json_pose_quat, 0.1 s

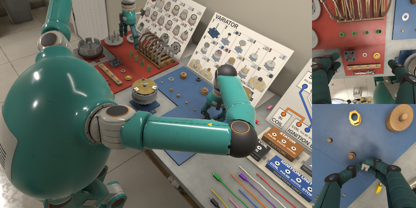R 496 -263 886, 0 0 -100, 67 -74 0, 9, tips 0 -14 145, 12 9 145, -12 15 147. L 420 243 1031, 0 0 -100, -10 -100 0, 110, tips 0 64 145, 12 -63 147, -12 -63 147. Base. Camera -118 -645 1644, 44 55 -71, 80 -60 4
{"right": {"position": [0.496, -0.263, 0.886], "rotation": [0.000, 0.933, 0.359, 0.002], "gripper": 0.009, "thumb": [0.000, -0.014, 0.145], "index": [0.012, 0.009, 0.145], "middle": [-0.012, 0.015, 0.147]}, "left": {"position": [0.420, 0.243, 1.031], "rotation": [0.002, -0.999, 0.048, 0.002], "gripper": 0.110, "thumb": [0.000, 0.064, 0.145], "index": [0.012, -0.063, 0.147], "middle": [-0.012, -0.063, 0.147]}, "base": [0.000, 0.000, 0.000]}

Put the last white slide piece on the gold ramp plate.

{"right": {"position": [0.492, -0.254, 0.910], "rotation": [0.001, 0.959, 0.284, 0.001], "gripper": 0.000, "thumb": [0.000, -0.009, 0.143], "middle": [-0.012, 0.008, 0.145]}, "left": {"gripper": 0.111, "thumb": [0.000, 0.065, 0.146]}}
